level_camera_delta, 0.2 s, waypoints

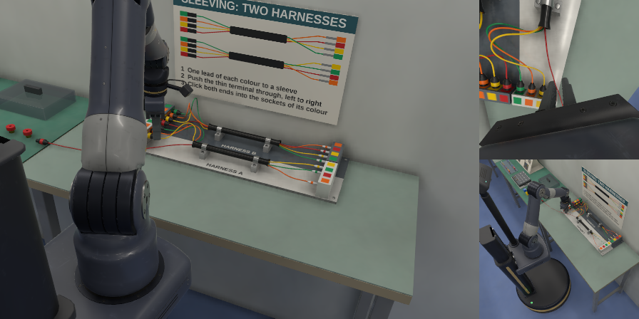R -189 619 1042, 0 100 0, 15 0 -99, 14. Base. Camera 691, 3 55 83, 100 -6 0

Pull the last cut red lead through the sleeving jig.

R505532514500509501500
